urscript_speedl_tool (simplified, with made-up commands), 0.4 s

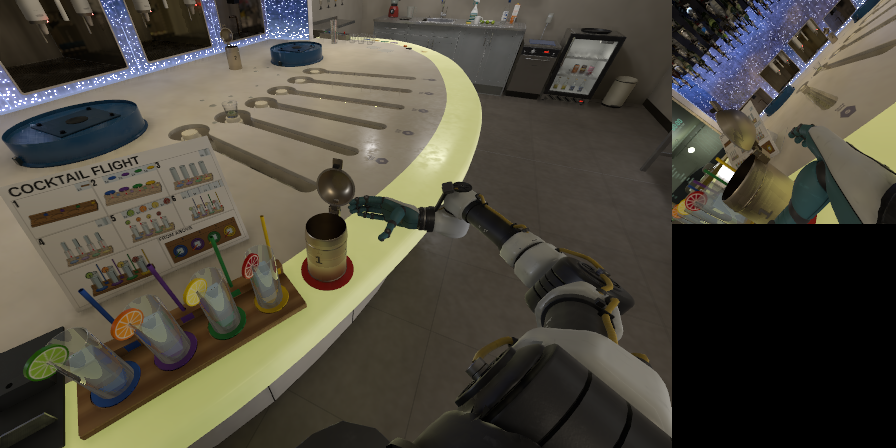R 72 468 534, -89 10 -45, -45 -1 89, 96, tips 15 -24 116, 21 118 116, 4 118 118, -13 119 115, -28 114 95. Base. Head -35 41. Camera 595, 0 67 74, 100 0 0

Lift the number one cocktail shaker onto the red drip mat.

speedl(in_tool([0.009, 0.001, -0.027, 0.00, 0.00, 0.00]), a=5)
rq_move(0)
set_thumb([0.000, 0.000, 0.000])
set_index([0.000, 0.000, 0.000])
set_middle([0.000, 0.000, 0.000])
set_ring([0.000, 0.000, 0.000])
set_little([0.000, 0.000, 0.000])
set_base([0.000, 0.000, 0.000])
set_head([0.00, 0.00])
